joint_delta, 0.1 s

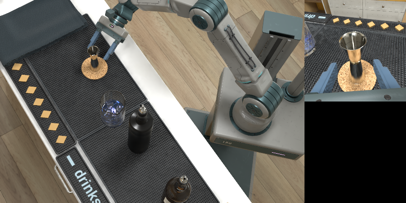R joints 116 44 2 85 64 71 55, -14 -611 97, 79 -36 -51, -41 -91 1, 64. Torso joints 579. Camera 793 -346 1571, -41 -2 -91, -20 98 7

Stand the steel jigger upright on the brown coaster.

R530493492491483536500540
